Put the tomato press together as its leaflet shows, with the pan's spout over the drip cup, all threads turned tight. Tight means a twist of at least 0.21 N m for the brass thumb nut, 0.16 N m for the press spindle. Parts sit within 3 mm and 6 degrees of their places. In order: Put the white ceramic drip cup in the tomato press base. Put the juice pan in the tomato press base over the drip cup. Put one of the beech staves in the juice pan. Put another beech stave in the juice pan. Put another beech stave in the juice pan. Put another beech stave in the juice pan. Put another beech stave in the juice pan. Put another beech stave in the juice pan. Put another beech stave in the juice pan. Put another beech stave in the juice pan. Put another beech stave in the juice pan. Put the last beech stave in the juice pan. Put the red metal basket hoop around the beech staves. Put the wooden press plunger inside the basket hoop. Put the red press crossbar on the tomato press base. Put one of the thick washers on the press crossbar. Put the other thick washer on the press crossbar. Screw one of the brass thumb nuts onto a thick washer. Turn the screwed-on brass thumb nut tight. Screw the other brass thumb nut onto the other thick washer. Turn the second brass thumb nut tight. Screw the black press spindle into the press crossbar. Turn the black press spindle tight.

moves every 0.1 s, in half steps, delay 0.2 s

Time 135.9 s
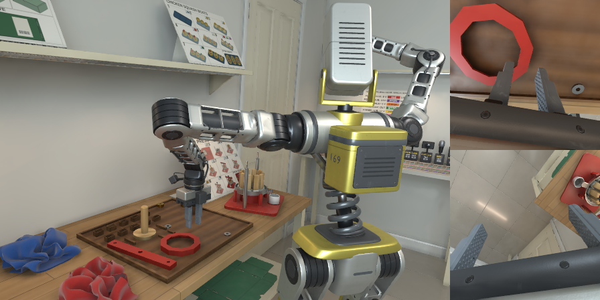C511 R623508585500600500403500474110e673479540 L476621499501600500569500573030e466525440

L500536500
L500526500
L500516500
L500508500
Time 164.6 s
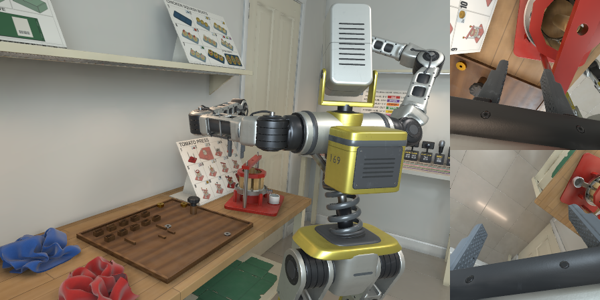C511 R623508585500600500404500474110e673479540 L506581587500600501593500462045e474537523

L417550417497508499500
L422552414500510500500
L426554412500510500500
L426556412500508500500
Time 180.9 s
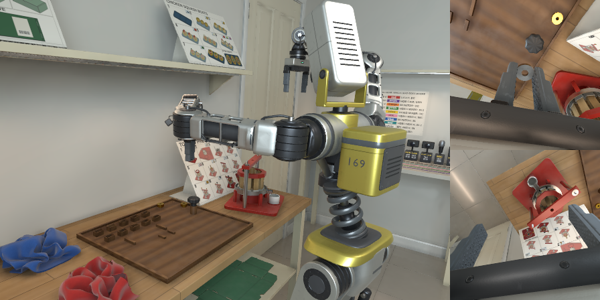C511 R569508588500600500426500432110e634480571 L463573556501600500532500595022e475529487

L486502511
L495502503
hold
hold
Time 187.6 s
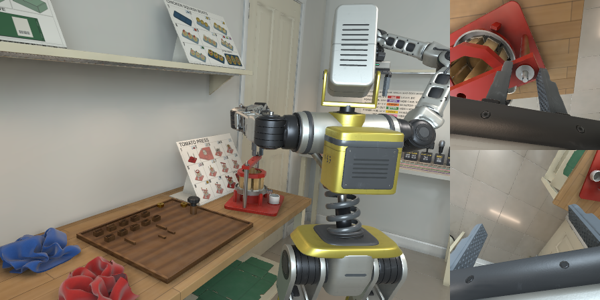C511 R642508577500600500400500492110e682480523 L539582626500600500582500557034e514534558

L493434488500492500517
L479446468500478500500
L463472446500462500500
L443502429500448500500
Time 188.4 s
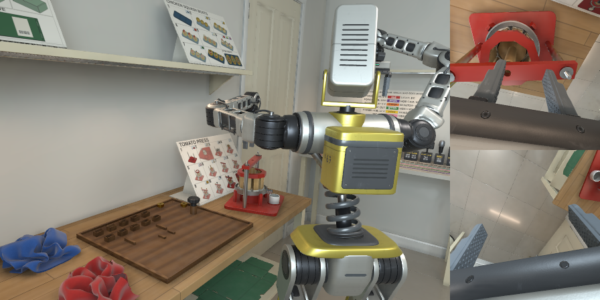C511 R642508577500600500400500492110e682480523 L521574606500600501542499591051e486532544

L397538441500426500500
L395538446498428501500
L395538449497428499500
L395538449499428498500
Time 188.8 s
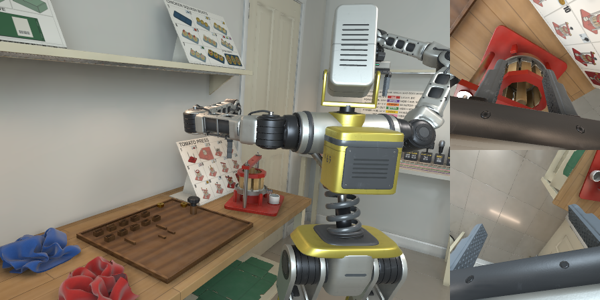C511 R642508577500600500400500492110e682480523 L496583592500600501480499598051e470536527

L394540452500428500500
L398548451500432500500
L403558456500436500500
L416574462498444501500
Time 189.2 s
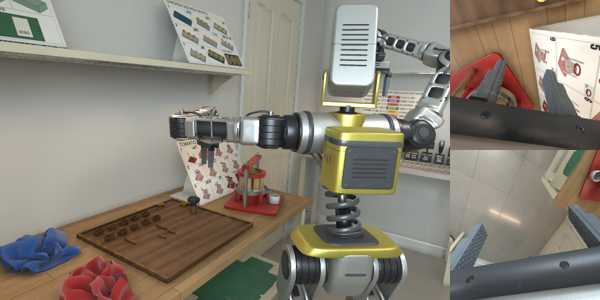C511 R642508577500600500400500492110e682480523 L473593582500600501433500574051e462539512

L429590468498454501500
L450594479500466500500
L470588485500480500500
L487568494501492502500
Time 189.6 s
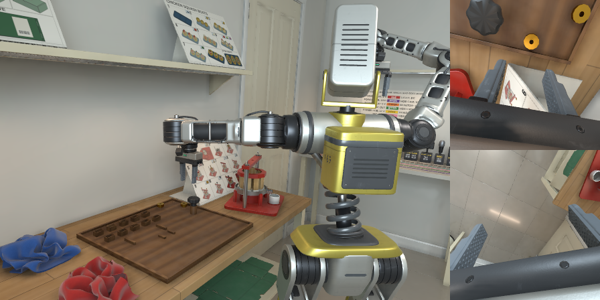C511 R642508577500600500400500492110e682480523 L459613576500600500413500549051e460543505

L496544498501498502500e502504503
L500524500
hold
L500502500500500500500
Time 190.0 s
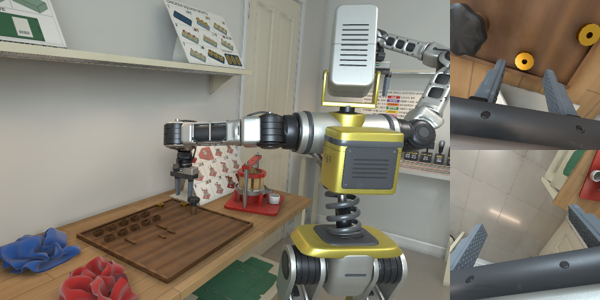C511 R642508577500600500400500492110e682480523 L458621575500600500412500547051e461545506

hold
L500500500500500500490
L500508500
L502522499
L502532499
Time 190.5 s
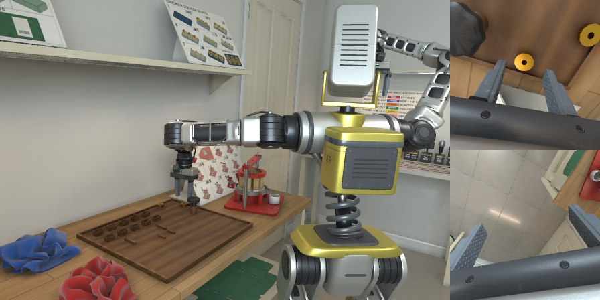C511 R642508577500600500400500492110e682480523 L458622575500600500412500547041e461545507

L500534500
L500530500
L500524500
L500514500
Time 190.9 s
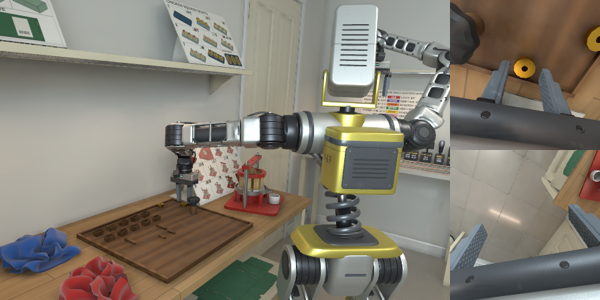C511 R642508577500600500400500492110e682480523 L458629575500600500412500547041e462547508

L500508500
hold
hold
L500500500500498500478
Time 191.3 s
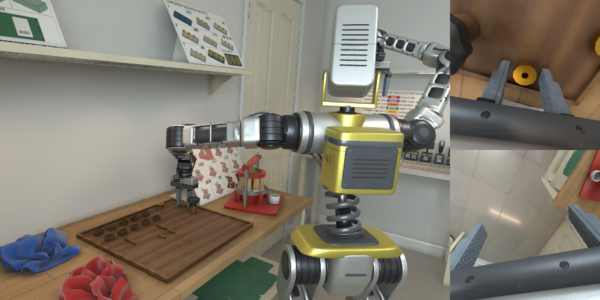C511 R642508577500600500400500492110e682480523 L458631575500600500412500547041e462548509

hold
hold
hold
hold
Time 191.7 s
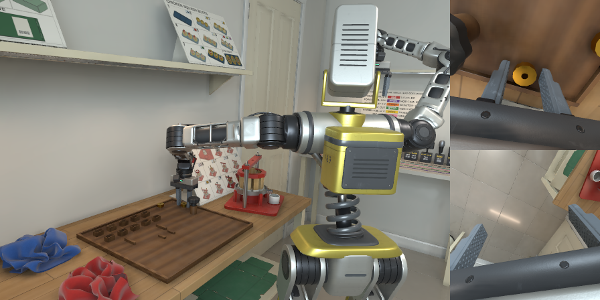C511 R642508577500600500400500492110e682480523 L458631575500600500411500546041e462548509

hold
hold
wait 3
L503480501500502500500
L505458501
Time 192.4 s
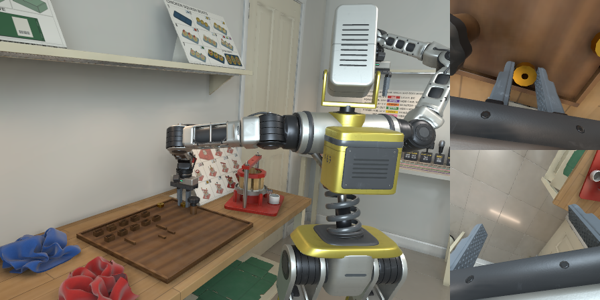C511 R642508577500600500400500492110e682480523 L458632575500600500411500546029e462548509

L516440500500506500500
L531428500500510500500
L547424500500516500500
L562424502499522498500
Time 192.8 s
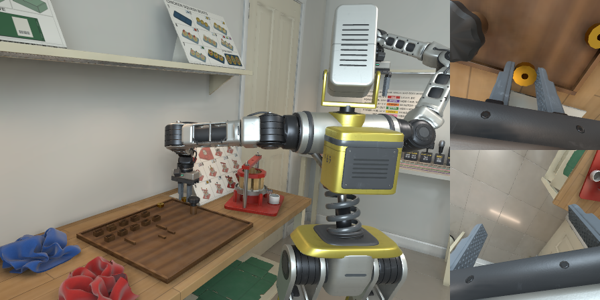C511 R642508577500600500400500492110e682480523 L461622575500600500413499549029e461544506

L575422501499528498500
L588420503500532500500
L594422502500532500500
L597424502497534499500e507480531
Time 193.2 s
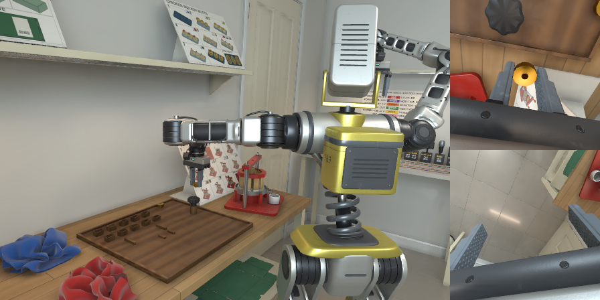C511 R642508577500600500400500492110e682480523 L478602575500600501426499567029e460541505

L597426502497534499500
L597426502500534500500
L597424502500534500500
L594426502499534498500
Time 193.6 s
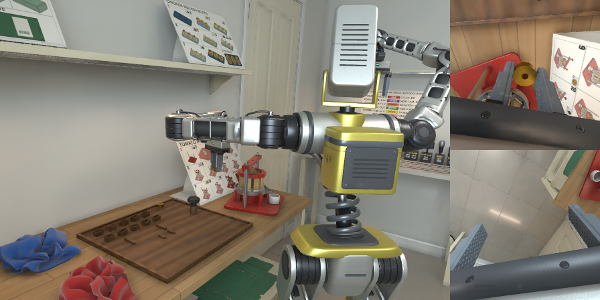C511 R642508577500600500400500492110e682480523 L497587575499600500442499582029e463537513

L585436502499530498500
L574448502500526500500
L554470500500520500500
L535490500499512498500
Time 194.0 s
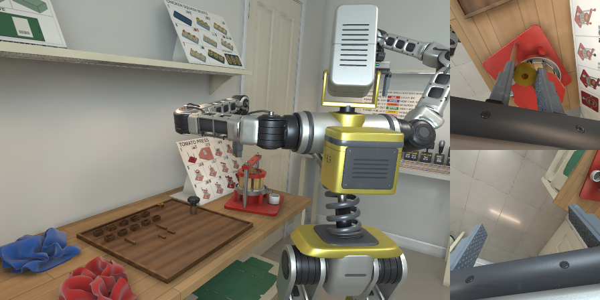C511 R642508577500600500400500492110e682480523 L518571575499600500466499594029e469533525

L516500500499506498500
hold
L500500500
hold
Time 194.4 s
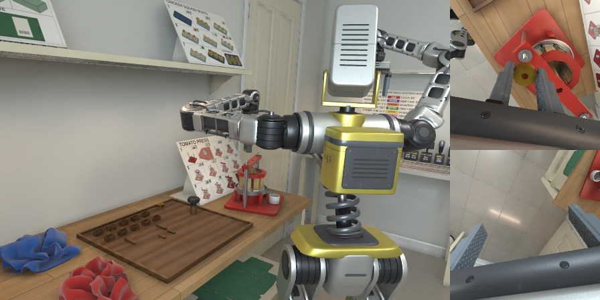C511 R642508577500600500400500492110e682480523 L523570575500600500472500596029e471532528

L498502501
L498514501
L498528501
L498534501
L500534500
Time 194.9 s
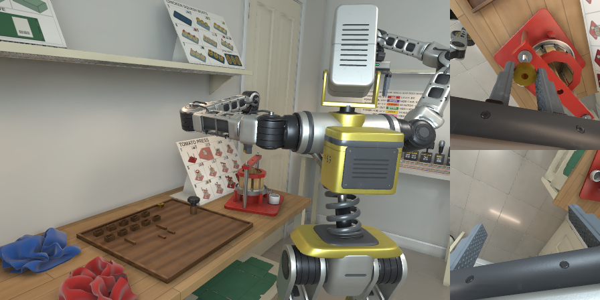C511 R642508577500600500400500492110e682480523 L523573576500600500472500596029e471534528

L500528500502500499500
L499522498
L500518500
L500516500
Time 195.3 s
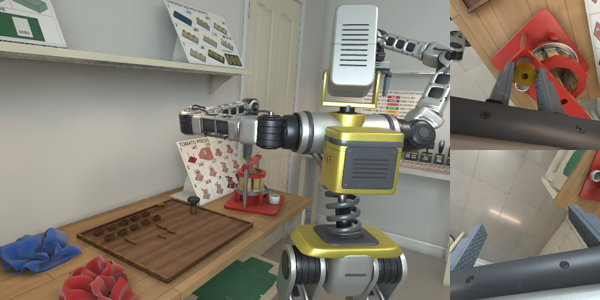C511 R642508577500600500400500492110e682480523 L523579575500600500472500596029e470536527

hold
L498502501
hold
hold
L498502501500534500500
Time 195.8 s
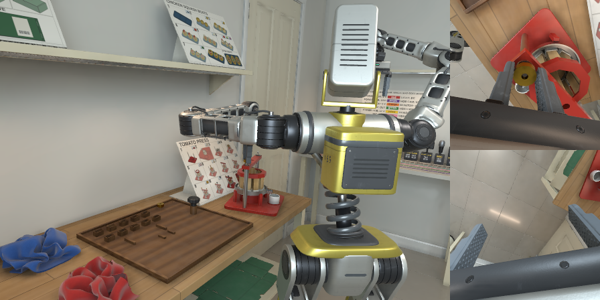C511 R642508577500600500400500492110e682480523 L523581575500600500472500596029e470537527

L498502501500570500500
L498502501501594502500e501496502
L500502500501610502500
L500502500500616500500
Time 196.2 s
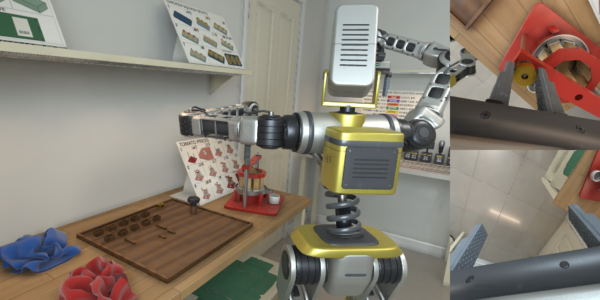C511 R642508577500600500400500492110e682480523 L523581576500600500517500599029e470537527

L499502498500616500500
L499502498500616500500
L499502498500616500500e500496500
L499502498500616500500
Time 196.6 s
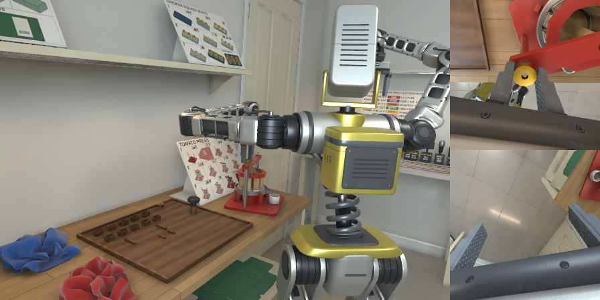C511 R642508577500600500400500492110e682480523 L523581576500600500587500550029e470537527

L497502499500616500500
L496502498501616502500
L496502498501616502500
L496502498500616500500
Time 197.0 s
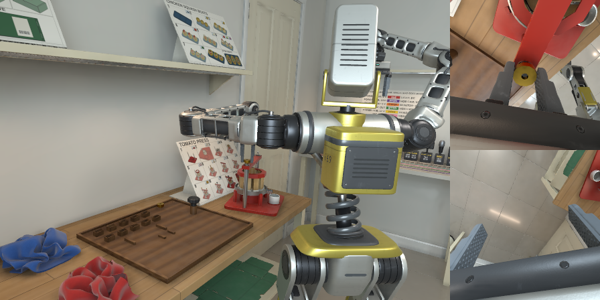C511 R642508577500600500400500492110e682480523 L523581576501600501589500455029e470537527

L496502498499616503500
L495502499499616503500e501496502
L495502499501616502500
L495502499501616502500
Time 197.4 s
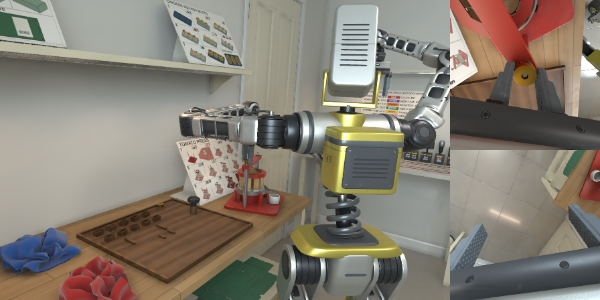C511 R642508577500600500400500492110e682480523 L523581576500600500532500405029e470537527

L496502500501616502500
L496502500501616502500
L496502500501616502500e500494500
L496502500501616502500
